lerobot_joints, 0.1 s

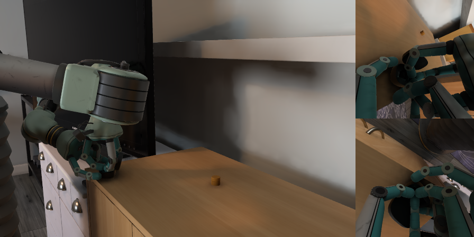R joints 75 32 -86 117 -140 113 135, 420 -115 904, 0 0 -100, -3 100 0, 3, tips 0 -9 133, 8 5 133, -8 5 133. L joints 71 21 -117 125 -2 -68 -66, 427 -105 920, 58 -74 -34, 21 -27 94, 65, tips 0 -28 101, 41 -22 147, -41 -22 147. Torso joints 393. Camera 142 -947 1215, 50 84 -20, 86 -52 -1
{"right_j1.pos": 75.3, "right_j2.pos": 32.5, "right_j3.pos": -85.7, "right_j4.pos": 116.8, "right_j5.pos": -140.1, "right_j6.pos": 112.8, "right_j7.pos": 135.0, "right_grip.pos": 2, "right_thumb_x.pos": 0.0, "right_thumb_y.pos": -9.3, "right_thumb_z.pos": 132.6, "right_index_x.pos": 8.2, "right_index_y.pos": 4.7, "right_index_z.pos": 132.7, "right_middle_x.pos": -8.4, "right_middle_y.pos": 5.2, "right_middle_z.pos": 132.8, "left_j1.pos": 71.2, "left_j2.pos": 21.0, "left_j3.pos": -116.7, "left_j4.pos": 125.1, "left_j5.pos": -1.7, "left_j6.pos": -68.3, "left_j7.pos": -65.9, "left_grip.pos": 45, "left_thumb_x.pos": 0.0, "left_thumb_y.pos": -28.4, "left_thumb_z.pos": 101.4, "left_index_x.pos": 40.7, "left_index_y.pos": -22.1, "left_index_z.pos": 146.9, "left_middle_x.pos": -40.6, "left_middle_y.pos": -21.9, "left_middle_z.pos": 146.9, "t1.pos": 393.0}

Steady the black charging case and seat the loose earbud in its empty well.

{"right_j1.pos": 75.3, "right_j2.pos": 32.5, "right_j3.pos": -85.6, "right_j4.pos": 116.7, "right_j5.pos": -140.0, "right_j6.pos": 112.8, "right_j7.pos": 135.0, "right_grip.pos": 1, "right_thumb_x.pos": 0.0, "right_thumb_y.pos": -9.3, "right_thumb_z.pos": 132.6, "right_index_x.pos": 8.2, "right_index_y.pos": 4.7, "right_index_z.pos": 132.7, "right_middle_x.pos": -8.4, "right_middle_y.pos": 5.2, "right_middle_z.pos": 132.8, "left_j1.pos": 71.2, "left_j2.pos": 21.0, "left_j3.pos": -116.7, "left_j4.pos": 125.1, "left_j5.pos": -1.7, "left_j6.pos": -68.4, "left_j7.pos": -65.9, "left_grip.pos": 35, "left_thumb_x.pos": 0.0, "left_thumb_y.pos": -27.6, "left_thumb_z.pos": 102.1, "left_index_x.pos": 36.7, "left_index_y.pos": -22.2, "left_index_z.pos": 146.6, "left_middle_x.pos": -36.7, "left_middle_y.pos": -22.2, "left_middle_z.pos": 146.7, "t1.pos": 392.9}
